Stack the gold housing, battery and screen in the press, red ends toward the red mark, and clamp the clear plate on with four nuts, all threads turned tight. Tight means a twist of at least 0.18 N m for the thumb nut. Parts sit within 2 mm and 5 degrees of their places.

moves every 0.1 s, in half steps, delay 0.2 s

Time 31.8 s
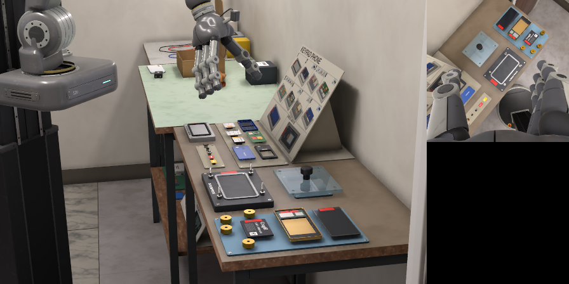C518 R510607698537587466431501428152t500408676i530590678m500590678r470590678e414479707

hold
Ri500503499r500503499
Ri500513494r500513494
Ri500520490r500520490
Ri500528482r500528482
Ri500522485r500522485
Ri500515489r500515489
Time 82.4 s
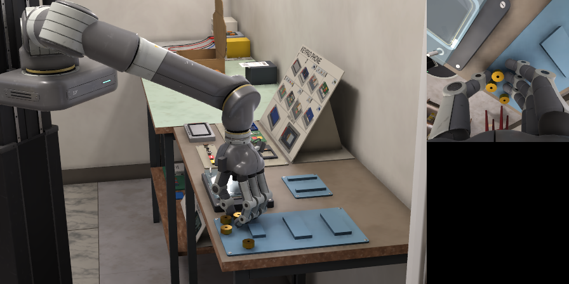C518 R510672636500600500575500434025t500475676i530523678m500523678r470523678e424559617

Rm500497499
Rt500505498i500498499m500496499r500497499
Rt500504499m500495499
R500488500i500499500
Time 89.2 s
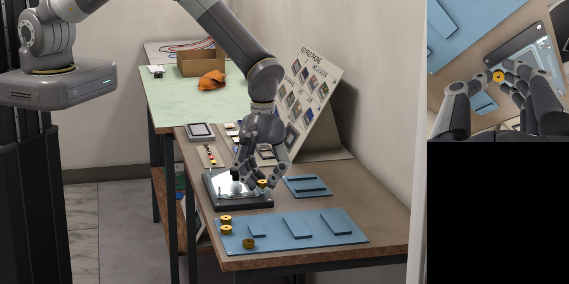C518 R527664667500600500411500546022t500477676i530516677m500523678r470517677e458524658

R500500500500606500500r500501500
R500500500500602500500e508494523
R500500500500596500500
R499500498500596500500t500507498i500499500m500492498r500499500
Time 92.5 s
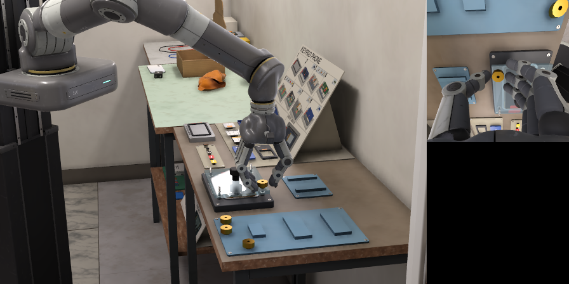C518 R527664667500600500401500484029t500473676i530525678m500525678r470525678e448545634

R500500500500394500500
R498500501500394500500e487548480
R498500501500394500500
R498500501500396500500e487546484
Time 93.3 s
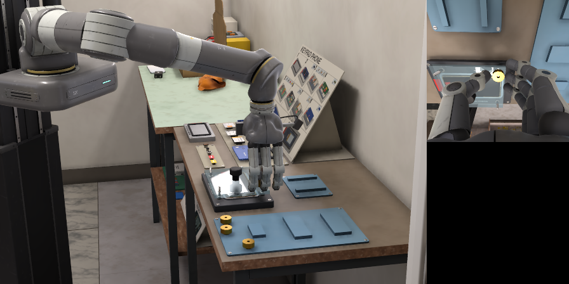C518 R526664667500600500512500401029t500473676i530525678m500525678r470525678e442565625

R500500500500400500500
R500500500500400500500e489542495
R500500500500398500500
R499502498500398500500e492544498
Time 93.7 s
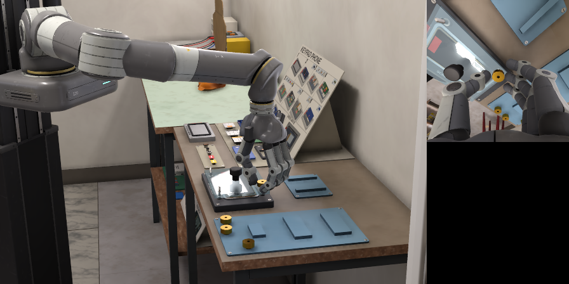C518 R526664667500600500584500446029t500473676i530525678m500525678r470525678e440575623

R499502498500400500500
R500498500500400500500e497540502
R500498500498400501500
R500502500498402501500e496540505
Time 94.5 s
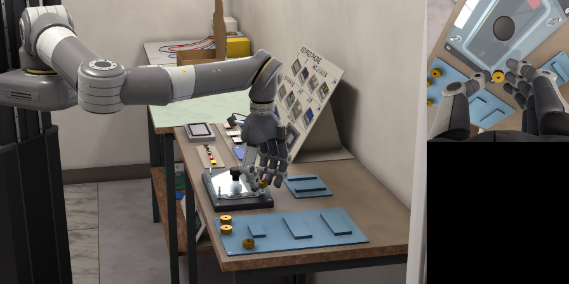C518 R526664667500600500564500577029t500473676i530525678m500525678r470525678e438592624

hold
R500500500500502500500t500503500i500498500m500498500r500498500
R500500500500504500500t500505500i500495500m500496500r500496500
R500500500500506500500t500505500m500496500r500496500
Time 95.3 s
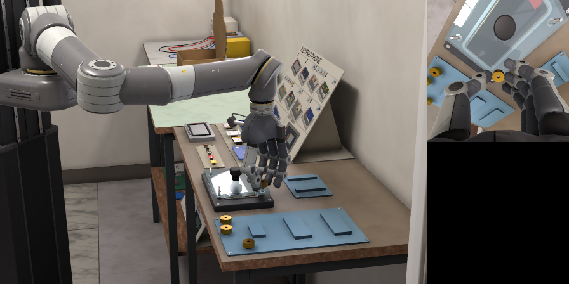C518 R526664667500600500566500575024t500476676i530521678m500524678r470521678e438591624

R501498502500592500500e506466498
R501498502500600500500t500511496i500496499m500492498r500496499
R501498502502600499500e503460498
R501498502502600499500t500510497
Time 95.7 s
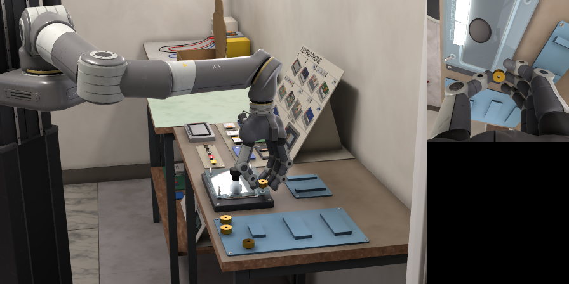C518 R526664667500600499594500534022t500479675i530519676m500524678r470518677e438586623

R503498501500602500500m500491498e506458501
R503498501500602500500
R503498501500600500500
R503498501500602500500t500509497e510462508
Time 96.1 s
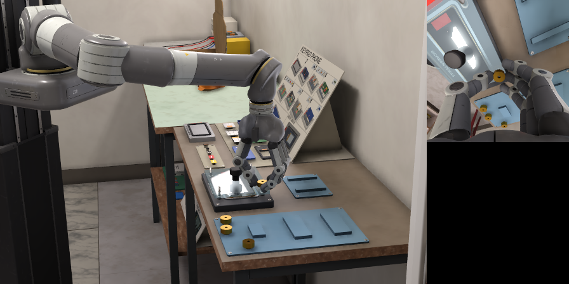C518 R526664667500600500594500467021t500479675i530516676m500524678r470516676e440576623

R503498498500604500500t500508497m500492497
R503498498500606500500t500507498i500501501m500493498r500501501e508460509
R503498498500606500500m500492498
R501498497500606500500t500506498e512456514
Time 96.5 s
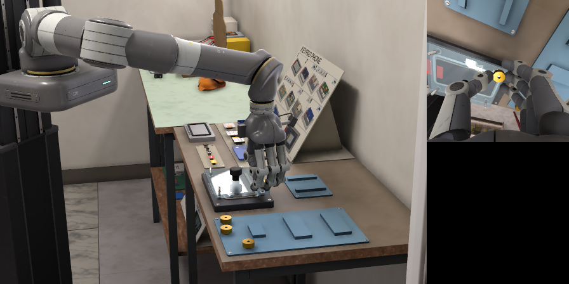C518 R526664667500600500535500406021t500479675i530516676m500524678r470516676e442567625

R501498497499606498500m500493498
R501498497499606498500t500506498i500501500r500501500e507456514
R501498497500606500500t500505498m500494498
R501498497500606500500
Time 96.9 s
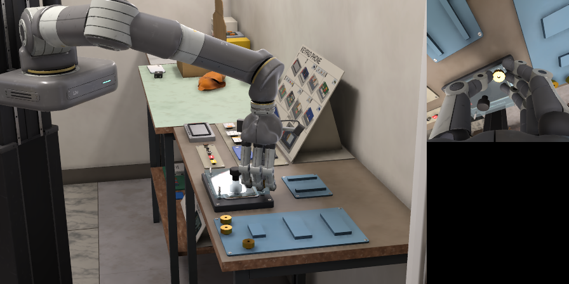C518 R527664667500600500456500410021t500479676i530517677m500524678r470517677e445557628

R499498498500606500500t500504498r500501500e514456524
R499498498500606500500t500505498
R499498498500606500500t500506498e512460525
R499498498500606500500t500508498i500499500m500494498r500499500
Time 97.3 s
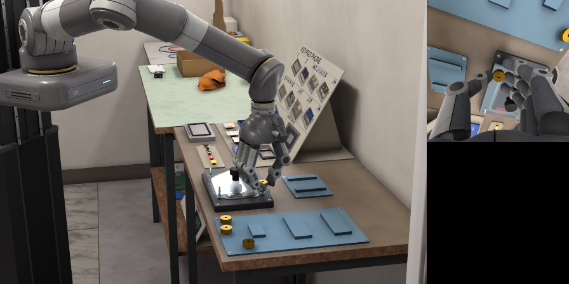C518 R527664667500600500404500471022t500478676i530518677m500523678r470518677e448547633

R499498498500606500500t500509497m500493498
R497498499500606500500r500498500
R497498499500606500500i500499500m500492498e515464536
R497498499500606500500t500507498
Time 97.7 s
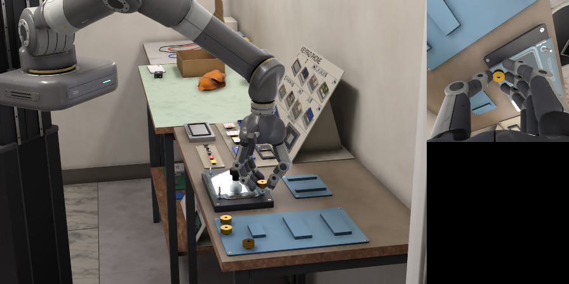C518 R527664667500600500413500550021t500478676i530518677m500523678r470518677e451538640

R498498501500606500500m500493498
R497498502500604500500t500506498i500501500m500494498r500501500
R497498502500604500500t500505498
R498498501500606500500t500504499e517476539
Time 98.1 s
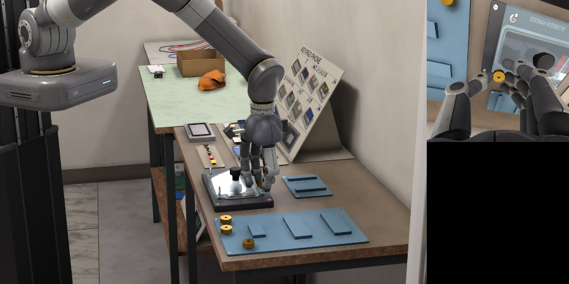C518 R527664666500600500477500597021t500479676i530517677m500524678r470516677e455530649

R499498503500606500500i500501501r500502501
R499498503500606500500r500501500
R499498503500604500500
R499498503500578500500
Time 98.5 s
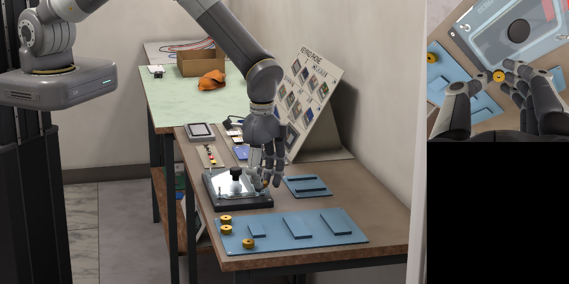C518 R526664666500600500555500584022t500478676i530518677m500523678r470517677e458524658

R501498502500534500500m500495499r500501500
Rt500504499
Ri500501500
Rm500496499
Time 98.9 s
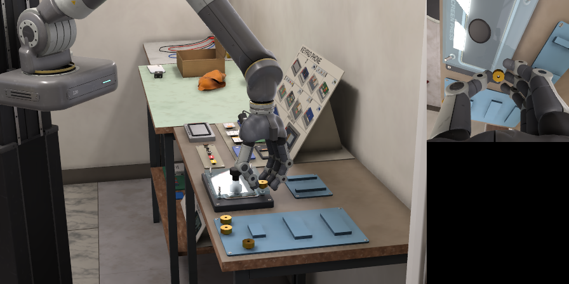C518 R526664667500600499591500542022t500477676i530518678m500523678r470518677e461521665

Rt500502499m500498499
R500500500500496500500t500500499i500499500m500501500
R500500500500480500500t500499500i500501500m500502500r500502500
R500500500500460500500t500497500i500503500m500503500r500503500
R500500500500436500500t500496500i500505500m500504500r500505500
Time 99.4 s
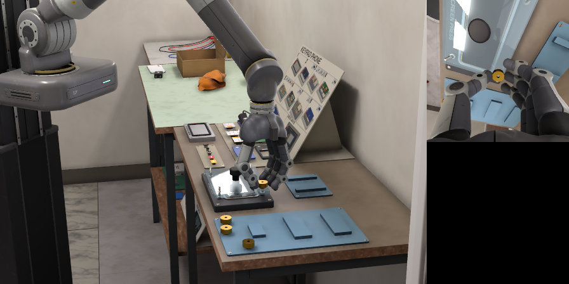C518 R526664667500600500590500543023t500476677i530519678m500523678r470519677e461521665

R500500500500412500500m500502500r500503500
R500500500500398500500i500503500m500500499r500502500
R499500498501394502500i500502500m500499499r500502500e480528448
R501500497500394500500m500499500r500502501
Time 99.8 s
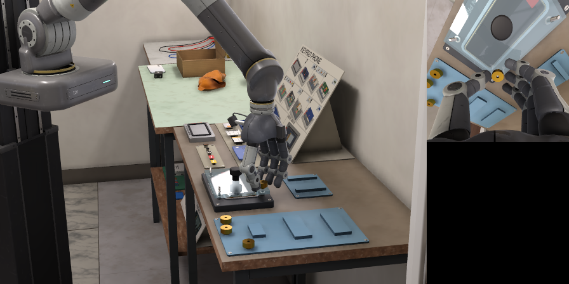C518 R527664667500600500560500580030t500473677i530523678m500527678r470523677e459523660

R502500499500394500500t500500499
R500500500500394500500
R500500500500394500500e480538453
R500500500500394500500
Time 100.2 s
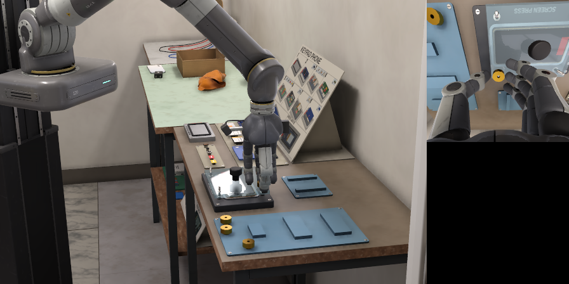C518 R527664667500600500483500599030t500472676i530525678m500526678r470525678e455529649

R500500500500394500500
R499500503500396500500
R499500503500396500500e483544463
R500500500500394500500
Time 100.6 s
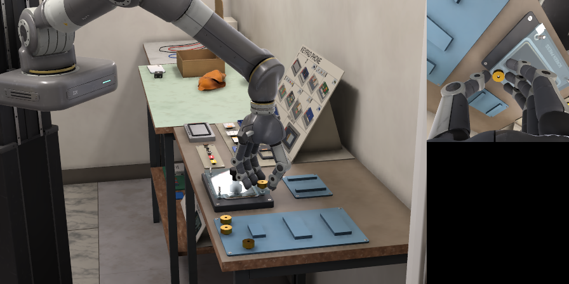C518 R527664667500600500423500563030t500472676i530525678m500526678r470525678e451537640

R499502498500394500500
R501502502500396500500e485544474
R499500503500394500500
R499500498500394500500e483546475
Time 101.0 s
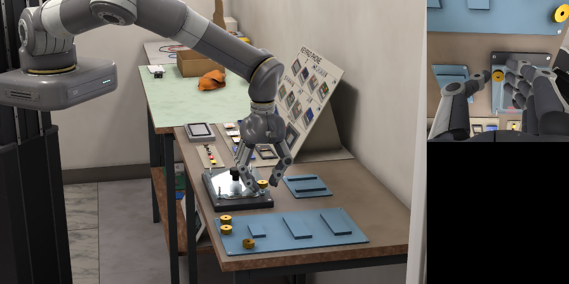C518 R527664667500600500403500478030t500472676i530525678m500526678r470525678e448546633

R500500500500394500500
R498502501500396500500e488546482
R499500503500396500500
R499500498500394500500e488544486
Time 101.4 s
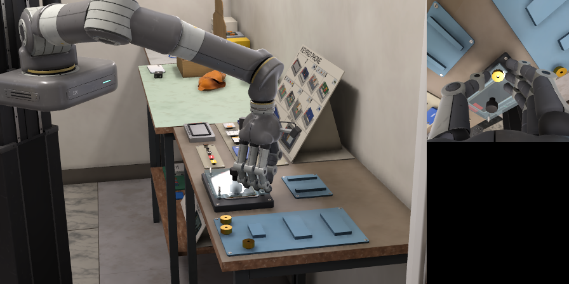C518 R527664667500600500450500413030t500472676i530525678m500526678r470525678e445556628

R497500499501394502500e489548488
R498502501500396500500
R500500500500398500500e489546491
R500500500500400500500
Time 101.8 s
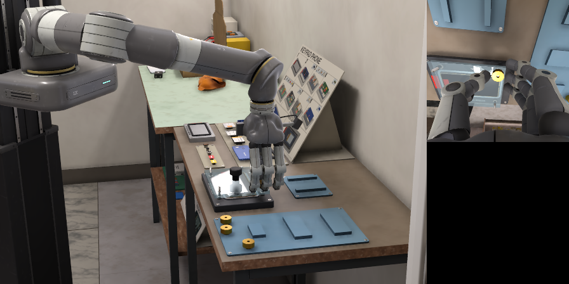C518 R526664667500600500518500402030t500472676i530525678m500526678r470525678e442567625

R500500500500400500500e492544496
R500500500500398500500
R499500498500400500500e494540499
R499500498500400500500
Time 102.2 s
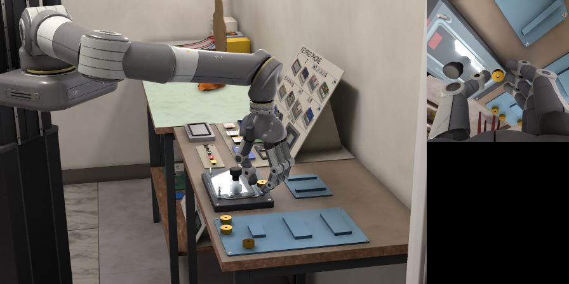C518 R526664667500600500582500443030t500472676i530525678m500526678r470525678e440576623

R500502500500400500500e497540502
R500500500498400501500e495542503
R500500500500400500500
R500500500500408500500e499534506
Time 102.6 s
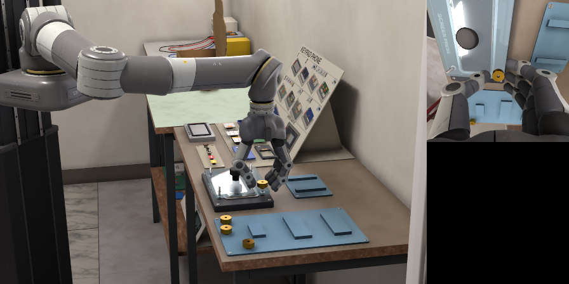C518 R526664667500600500596500527030t500472676i530525678m500526678r470525678e438585623

R500502500499446498500
R500500500499482498500
hold
R500500500
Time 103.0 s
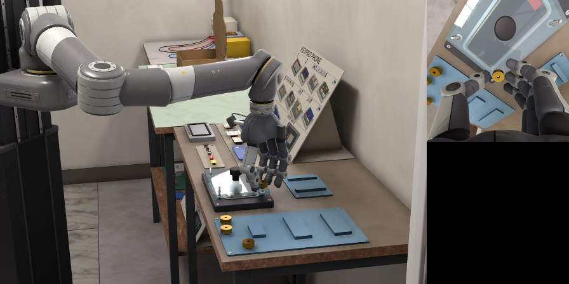C518 R526664667500600500565500576030t500472676i530525678m500526678r470525678e437593624

Rt500504500i500496500m500495500r500495500
R500500500500504500500
R500500500500506500500t500504500i500496500m500495500r500495500
R500500500500506500500t500499500i500501500m500499500r500499500
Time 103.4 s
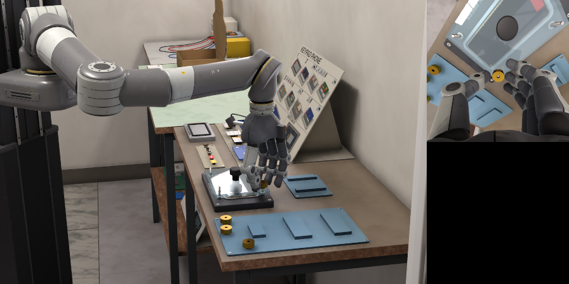C518 R526664667501600500562500578029t500473676i530524678m500525678r470524678e437592624

R500500500500510500500t500503499i500499500m500497499r500499499
R500500500500526500500t500507497i500497499m500495498r500497498
R500500500500546500500t500512496i500494498m500493497r500495498e501484497
R500498500500572500500
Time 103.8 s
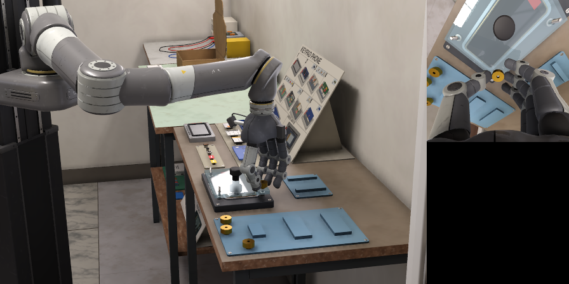C518 R526664667501600500566500575024t500475676i530522678m500523679r470520678e437592624

R500498500500592500500m500492498r500496499e505462497
R501498502500600500500i500498500m500491498e506462498
R501498502500602500500e507460500
R501498502500600500500m500490497
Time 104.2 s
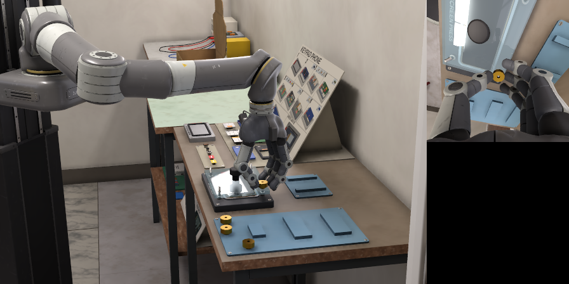C518 R526664667500600500595500532021t500478675i530516676m500523678r470516676e438585623

R501498502502600499500i500499500r500499500e506462501
R502498499502602499500
R502498499500602500500e508462504
R502498499500602500500
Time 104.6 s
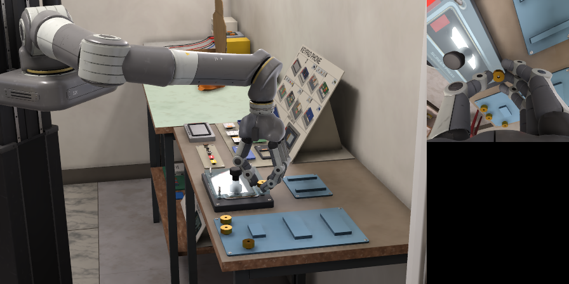C518 R526664667500600499590500457021t500478675i530515676m500523678r470514676e440577623

R502498499500604500500t500509497e511454509
R502498499500606500500
R502498499500606500500e511456512
R500498500502606499500t500508497
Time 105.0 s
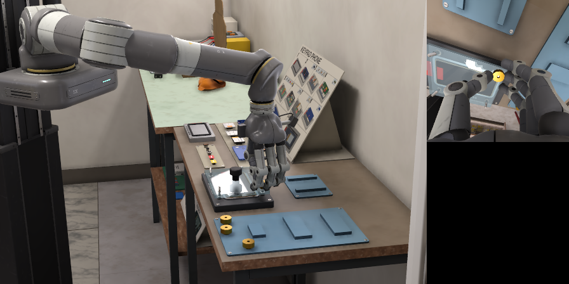C518 R526664667500600499533500405021t500478675i530515676m500523678r470514676e442567625

R500498500502606499500t500508498e509458513
R499498498500606500500
R499498498500606500500t500507498e512460518
R500498500500606500500i500501501m500491498r500501501
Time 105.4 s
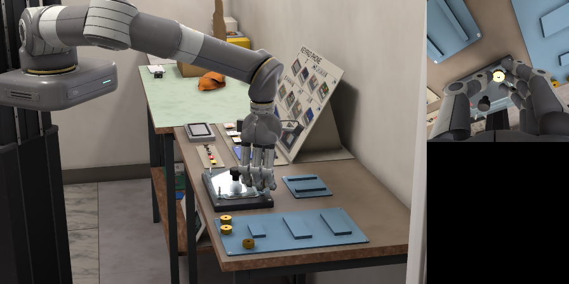C518 R527664667500600500453500411021t500478675i530515676m500523678r470514676e445557628

R499498498500606500500t500506498
R499498498500606500500m500492498r500501501e515458526
R499498498500604500500t500505498i500501500m500493498r500501500
R500498500500604500500t500504499i500501500r500501500
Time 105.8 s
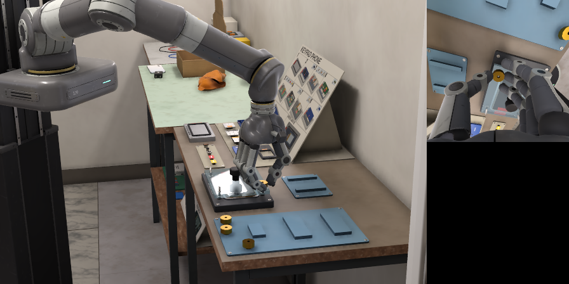C518 R527664667500600500404500473021t500478675i530516677m500523679r470514677e448547633

R500498500500606500500t500503499i500502500m500494498e514460532
R500498500500606500500m500493498r500501500
R498500501500606500500
R498500501500606500500t500504499
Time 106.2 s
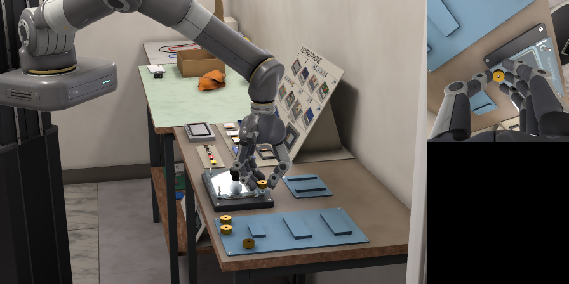C518 R527664667500600500409500542022t500477675i530516677m500523679r470515677e451538639

R500498500500606500500t500505498i500499500e515468536
R500498500500606500500t500506498m500493498r500499500
R500500500500606500500
R498498501500604500500t500506498
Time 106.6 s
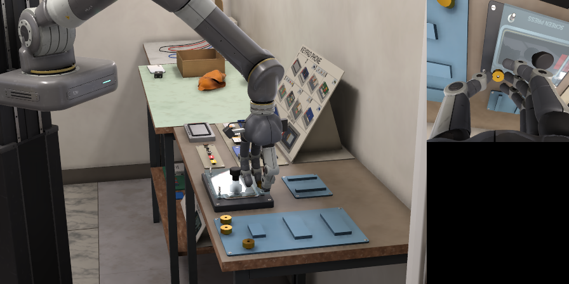C518 R527664667500600500479500598022t500477676i530518677m500522679r470516677e455530648

R498498501500606500500
R500500500500606500500
R500498500500604500500
R500498500500572500500
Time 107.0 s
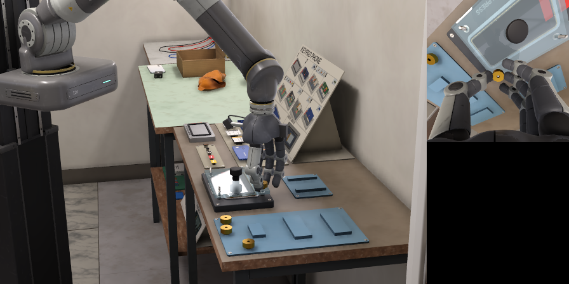C518 R526664667500600500556500583022t500477676i530517677m500522679r470515677e459524658

R500498500500530500500
hold
hold
Rt500504499m500495499
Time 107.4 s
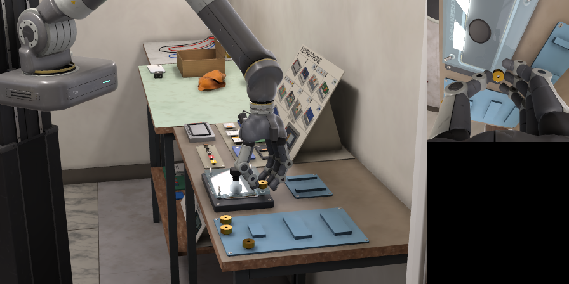C518 R526664667500600500590500543022t500477676i530517677m500522679r470515677e461521665

Rt500501500m500499500
Rt500499500i500501500m500501500r500501500
Rt500498500i500503500m500502500r500503500
Rt500496499i500504500m500504499r500504500
Rt500494499i500508500m500505499r500508500
Rt500494500i500508501r500510501
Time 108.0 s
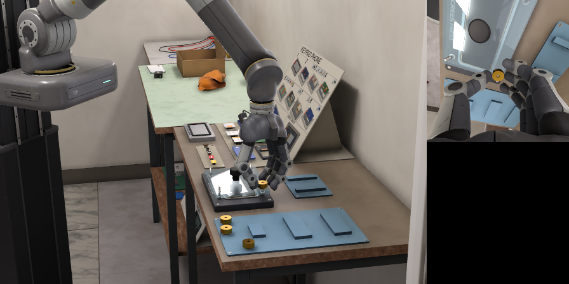C518 R526664667500600500591500542025t500475676i530518677m500524679r470516677e461521665

Rt500496500i500507501r500509501
hold
hold
R500496500500498500500i500502500
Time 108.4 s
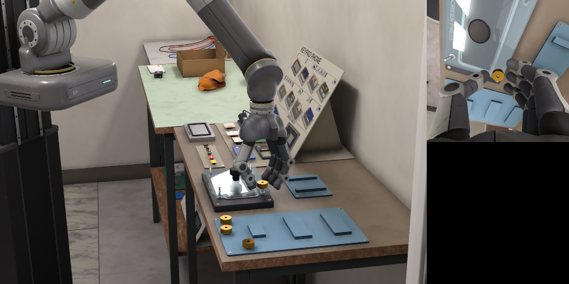C518 R526664667500600500591500542036t500470675i530526678m500529678r470526677e461521665

R500486500500492500500
R499472498500482500500i500501500
R495454496500464500500
R489450488500444500500
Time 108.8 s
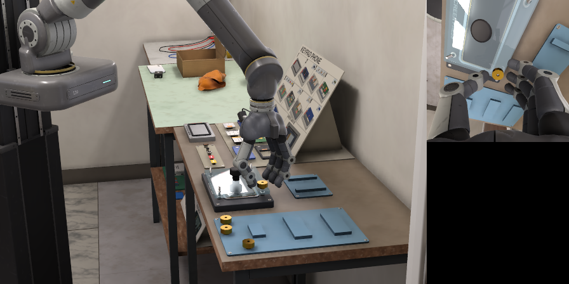C518 R526662667500600500589500546036t500469675i530528678m500529678r470528678e460520665

R477470470500424500500
R470490455500412500500
R468500452501408502500e454518432
R468500452501406502500e454522432
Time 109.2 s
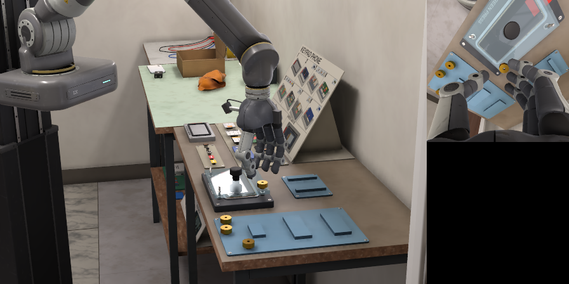C518 R523654662501600500557500582036t500469675i530528678m500529678r470528678e453516659

R468502452500406500500e452522436
R468500452500406500500e450522440
R466502453500406500500e448526444
R468500452500406500500e446528445
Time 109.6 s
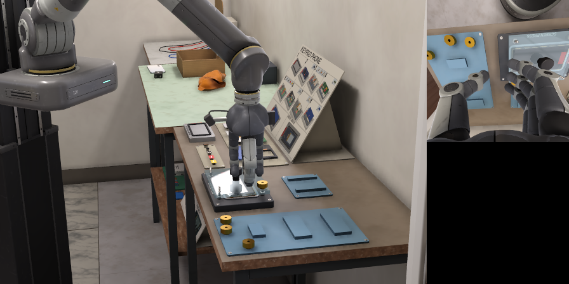C518 R516654652500600500488500599036t500469675i530528678m500529678r470528678e442520645

R468500452500406500500e446532447
R468502452500408500500e445534450
R467506455500408500500e444540453
R471516460500416500500e452544457
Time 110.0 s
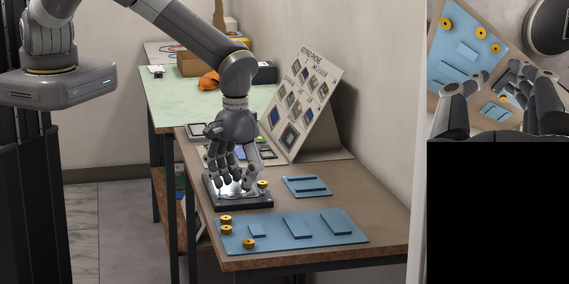C518 R509654641500600500425500567036t500469675i530528678m500529678r470528678e430526632

R478540471500442500500e475548466
R489554483500470500500e494544477
R497546495499488498500e505530489
R499528498e507518496
